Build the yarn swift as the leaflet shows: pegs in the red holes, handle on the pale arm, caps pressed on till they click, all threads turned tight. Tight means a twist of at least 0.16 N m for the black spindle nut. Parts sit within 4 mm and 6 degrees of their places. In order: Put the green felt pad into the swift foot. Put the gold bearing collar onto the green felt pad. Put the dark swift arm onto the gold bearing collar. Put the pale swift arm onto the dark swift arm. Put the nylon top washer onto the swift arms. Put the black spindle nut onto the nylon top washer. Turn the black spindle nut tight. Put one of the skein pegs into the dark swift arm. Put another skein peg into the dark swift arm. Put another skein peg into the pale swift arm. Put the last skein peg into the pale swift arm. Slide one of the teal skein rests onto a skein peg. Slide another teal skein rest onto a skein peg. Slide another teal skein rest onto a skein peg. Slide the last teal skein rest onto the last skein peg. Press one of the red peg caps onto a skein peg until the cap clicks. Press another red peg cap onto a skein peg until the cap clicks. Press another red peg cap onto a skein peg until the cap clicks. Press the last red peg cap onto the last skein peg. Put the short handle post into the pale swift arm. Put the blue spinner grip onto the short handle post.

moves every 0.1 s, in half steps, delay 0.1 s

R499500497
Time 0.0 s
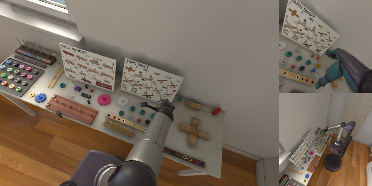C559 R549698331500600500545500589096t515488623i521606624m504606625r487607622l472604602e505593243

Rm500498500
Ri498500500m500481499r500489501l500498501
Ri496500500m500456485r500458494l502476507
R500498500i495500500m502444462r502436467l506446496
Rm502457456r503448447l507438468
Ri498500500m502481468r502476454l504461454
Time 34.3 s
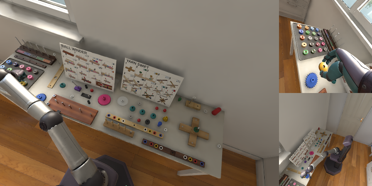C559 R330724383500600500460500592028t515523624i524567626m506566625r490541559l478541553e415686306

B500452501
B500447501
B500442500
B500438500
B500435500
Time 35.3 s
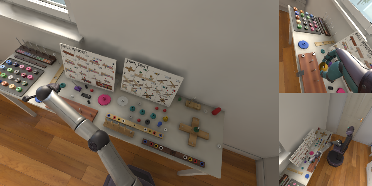C559 R390724361500600500460500592028t515523624i524567626m506566625r490541559l478541553e475686284

B500430500
B499431500
B499434501
B500438501
B500442500
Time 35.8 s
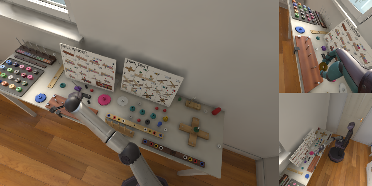C559 R426724348500600500460500592028t515523624i524567626m506566625r490541559l478541553e510686272

B500446500
B500451500
B500458500
B500464500
B500470500
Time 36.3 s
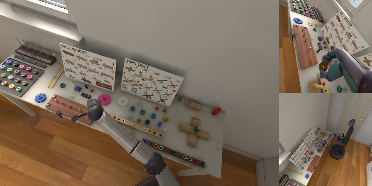C559 R453724339500600500460500592028t515523624i524567626m506566625r490541559l478541553e537686262

B500477500
B500485500
B500492501
hold
hold
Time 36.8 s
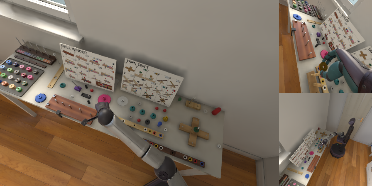C559 R463724335500600500460500591028t515523624i524567626m506566625r490541559l478541553e547687258

hold
hold
hold
hold
hold
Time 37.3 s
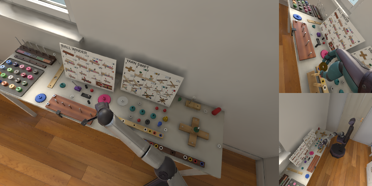C559 R462724335500600500460500591028t515523624i524567626m506566625r490541559l478541553e547686259

R524498495
R550498494500502500500
R589500495
R618502493500504500500
R638504491500504500500
R648504490500504500500e635414491
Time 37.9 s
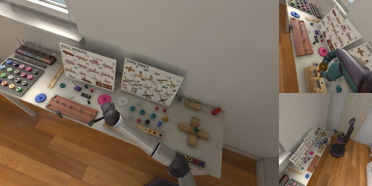C559 R473724335500600500460500592028t515523624i524567626m506566625r490541559l478541553e561675261

R653506488500504500500
R655506489498504499500
R655504489498506499500
R652504490
R652504490500506500500e601452455
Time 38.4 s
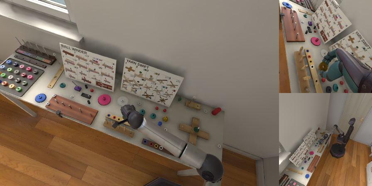C559 R503725333500600500463500593028t515523624i524567626m506566625r490541559l478541553e587658257

R652504490
R654504491498506499500
R654504491
R652504490498504499500
R652504490500504500500
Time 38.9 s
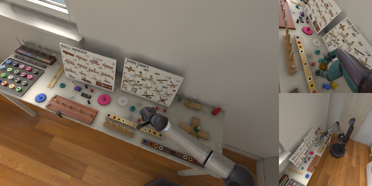C559 R533726332500600500467500594028t515523624i524567626m506566625r490541559l478541553e606649247

R652504490499506502500e575484444
R653504493e574490449
R653504493500506500500e573494450
R653504493
R652504490500504500500
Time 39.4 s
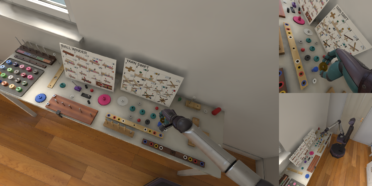C559 R563728330500600500470500595028t515523624i524567626m506566625r490541559l478541553e620646235

R652504490500504500500
R652504490500506500500
R651504492
R653504493500506500500e576524461
R653504493
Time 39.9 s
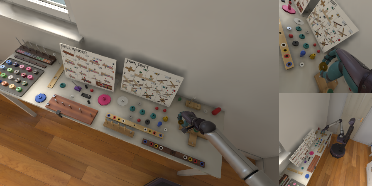C559 R594729329500600500473500596028t515523624i524567626m506566625r490541559l478541553e634647226

R651506492500506500500
R642508491
R619514491
R587518494500502500500
R551514496
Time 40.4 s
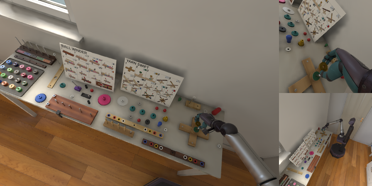C559 R622731328500600500476500597028t515523624i524567626m506566625r490541559l478541553e648653219

R525508496
hold
hold
hold
hold
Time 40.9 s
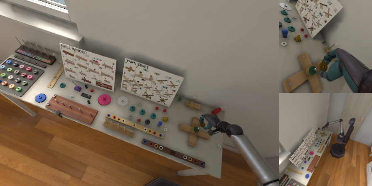C559 R629733327500600500476500597028t515523624i524567626m506566625r490541559l478541553e652655218

hold
hold
R498500499
R496500500
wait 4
R497504494
R494508490
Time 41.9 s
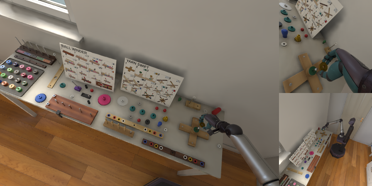C559 R629733328500600500476500597028t515523624i524567626m506566625r490541559l478541553e651655218

R493514484
R491516483
R494522487
R495528492
R498530496
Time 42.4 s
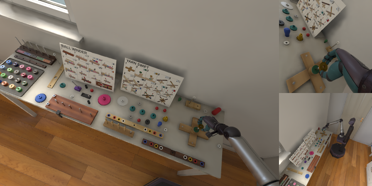C559 R627736325500600500476500597028t515523624i524567626m506566625r490541559l478541553e651654217

R499528497
R499522497
R499520497
R499522497
R498524499
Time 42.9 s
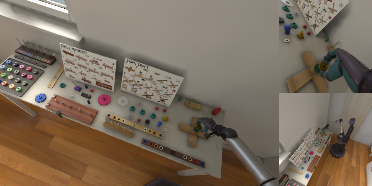C559 R627742325500600500476500597028t515523624i524567626m506566625r490541559l478541553e651655219

R498534499e510514515
R501544498
R501542498
R499532497
R499520497
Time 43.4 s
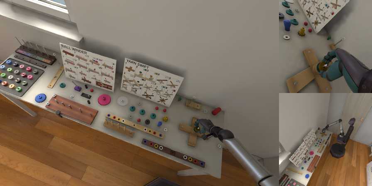C559 R627749325500600500476500597028t515523624i524567626m506566625r490541559l478541553e653657222

hold
hold
hold
hold
Rt500503500i500498500m500498500
Rt500499500i500499500m500499500
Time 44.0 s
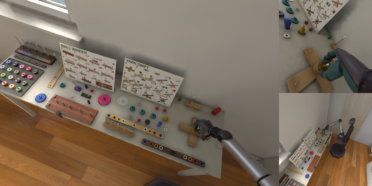C559 R627751325500600500476500597028t515523624i524567626m506566625r490541559l478541553e653658223

Rt500498500i500502500m500502500
Rt500496500i500505500m500504500
Rt500490500i500512500m500513500r500500502l500500501
Rt500493500m500511500l500499504
hold
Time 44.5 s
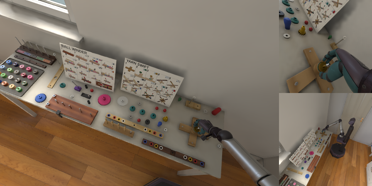C559 R627751325500600500476500597044t514516625i524575626m506575626r490541560l478541554e653658223

Ri500501500r500500502l500499502
Rt501500500r500500502l500500502
Rr500500502
Rr500500502
Rt500501500r500500502l501500501
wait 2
R498482499r500499501l501499501
R498460499t500501500i500498500m500499500
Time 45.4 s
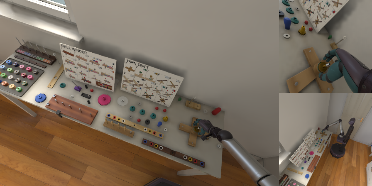C559 R627751325500600500476500597049t515515625i524579626m506579626r490541565l478540559e653658223

R501426498i500499500
R497404494500502500500t500504500i500496500m500495500
R473414468499512502500t500505499i500497499m500497499l500500499
R443440439499524502500t500503500m500497500
R419478413498534499500t500504499i500497499m500498499
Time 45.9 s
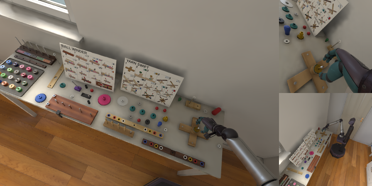C559 R626738324500600500478500598043t515518625i524575626m506576625r490540566l479539560e650653217

R407504398498540499500t499500500i500500501m500499500
R405520393498544499500i500501500
R405528390500544500500t500499500i500501500l500500501
R406530391500544500500
R408532392500544500500
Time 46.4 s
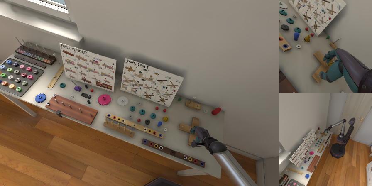C559 R608738306500600499504501600040t515520624i524574625m506574625r490540566l479539559e617636205

R416542399500540500500
R424552409500536500500e428500465
R447556432497526501500e512500507
R470550461500518500500e583502544
R486542485
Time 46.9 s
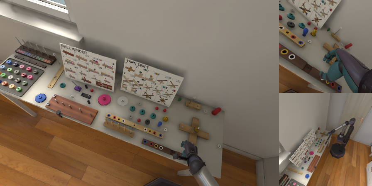C559 R592747286501600499530501595040t515520624i524574625m506574625r490540566l478539560e595634196

R494528499
R496516502
R497508501502500501500
hold
R501500498
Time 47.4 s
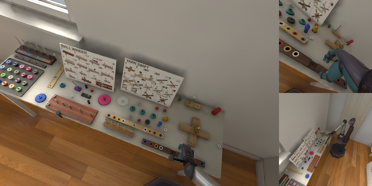C559 R590752285500600500534500594040t515520624i524574625m506574625r490540566l478539560e611635205

hold
hold
R501510498
R503524499
R503540499
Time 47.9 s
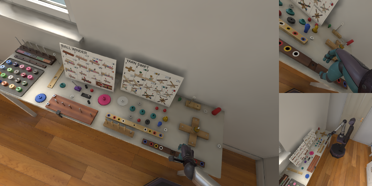C559 R590753285500600500534500594040t515520624i524574625m506574625r490540566l478539560e611635206

R503552499
R501552498
R500546500
R500530500
hold
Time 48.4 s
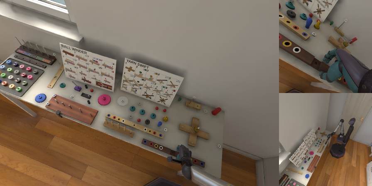C559 R590763285500600500534501594040t515520624i524574625m506574625r490540566l478539560e621640219

hold
Rt500502500i500498500m500498500
Rt500504500i500496500m500496500
Ri500496500m500496500
Rt500504500i500496500m501496500
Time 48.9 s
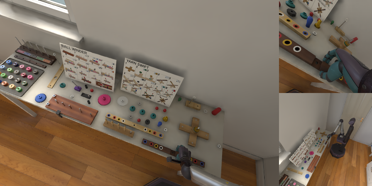C559 R590764285500600500534500594035t515522624i524572625m506572625r490540566l478539560e623641223

Rt500500501i500496500m501496500
Rt500498500i500496500m500496500
Rt500508498m500497499l501500499
Rt502524494i499491498m499492497r500500497l501500497
Rt504536487i498486495m499487494
Rt504535487i498484495m499485494r500500497
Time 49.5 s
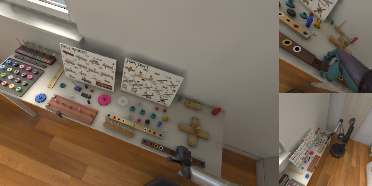C559 R590764285500600500534500594029t515524624i524568626m506568625r490540564l479539558e623641223

Rt504536486i498481494m499482493r500500497l501500497
Rt504535486
Rr500500497
Rr500501497l500500498
hold
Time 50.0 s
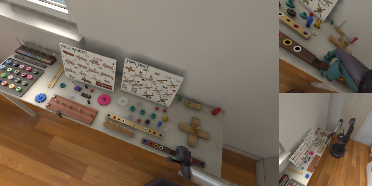C559 R590764285500600500534500594028t515525624i524568625m505568625r490540560l479539555e623641223

Rr500501497l500501498
R501494498
R501484498
R502466497502500504500r500501499l500501499
R502448497502500508500
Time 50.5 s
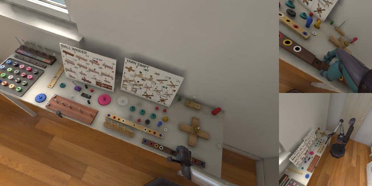C559 R590763285500600500534500594028t515525624i524568625m505568625r490541557l479540552e622641222

R504442498504500509500
R503444499r499501499l500501499e427472408
R502450501e422480419
R503458499499498502500e409486430
R503462502499498502500e389494432
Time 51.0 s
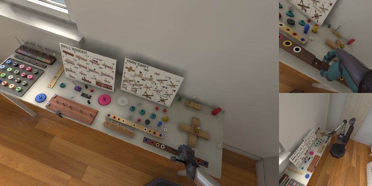C559 R590753285496600501534500594028t515525624i524568625m505568625r490542556l478542551e610635204

R511456516501492503500e406498447
R525448536503484502500e448502467
R539442551503478502500e491500488
R552446561503472502500
R560454568502468501500
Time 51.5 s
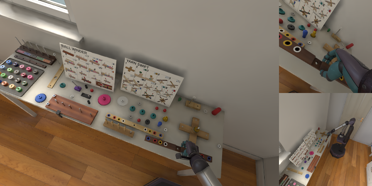C559 R594743290495600501526501597028t515525624i524568625m505568625r490542556l478542551e595634195

R567462575502464501500
R576464584502458501500
R582464593502454501500
R586462597502452501500
R587462600503452499500
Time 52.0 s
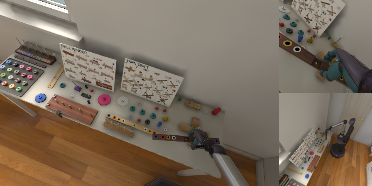C559 R608736306494600499500501600028t515525624i524568625m505568625r490542556l478542551e608635204

R590462599503452499500
R590464599502452501500
R587474596502452501500
R581490587502456501500
R560512563502468501500
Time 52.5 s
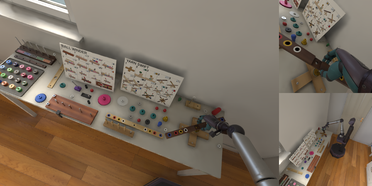C559 R626729326494600498467500594028t515525624i524568625m505568625r490542556l478542551e633644219

R538528538
R516526516500492500500
R506516506
hold
hold
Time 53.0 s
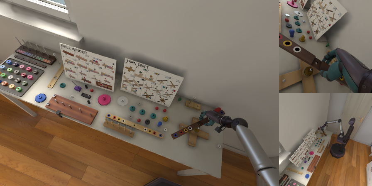C559 R632734333495600497456500590028t515525624i524568625m505568625r490542556l478542551e644653228

hold
R499498497
R502500489501500498500
R507504481
R511508474502498497500
R512510472
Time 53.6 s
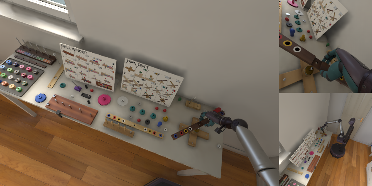C559 R632734332495600497456500590028t515525624i524568625m505568625r490542556l478542551e644652227

R509512477
R504516486
R501518494
R499518497
R499518497
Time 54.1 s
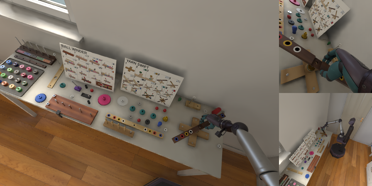C559 R634738329496600498456500590028t515525624i524568625m505568625r490542556l478542551e645652225

R499518497
R499518497
R501520498t503535486i497480493m500483493r500501500
R501526498
R501532498
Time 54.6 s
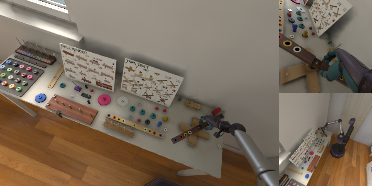C559 R634742328497600498455500590028t515525624i524568625m506568625r490543556l478542551e646653226

R499530497
R499524497
R501514498
hold
hold
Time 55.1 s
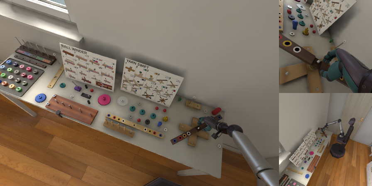C559 R634747328496600498456500590028t515525624i524568625m506568625r490543556l478542551e648655227

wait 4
R503498499
hold
hold
Rt502527491i498485496m500487496
Rt501510498i499495499m500495499
R501500498t500499500i500501500m500501500
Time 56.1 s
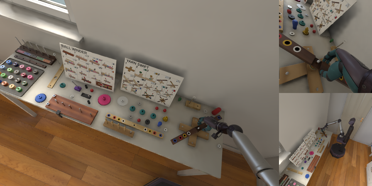C559 R634747328496600498455500590028t515525624i524568625m506568625r490543556l478542551e648656228

Rt500497500i500503500m499503500
Rt499496500i500505500m500505500
R501498498t499491500i500510500m500510500r500498503l500498504
Ri500507500m500506500r500499503l500499503
Rt500496500i500503500r500498506l501498506
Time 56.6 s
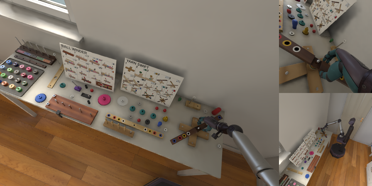C559 R634747328496600498456500590039t515520624i524574626m506574626r490543557l478541551e648656228

hold
Rl500500503
Rt500501500r500500502l500500502
Rr500500502
Rr500500502
Rr500500502l501500501
Rl501500501
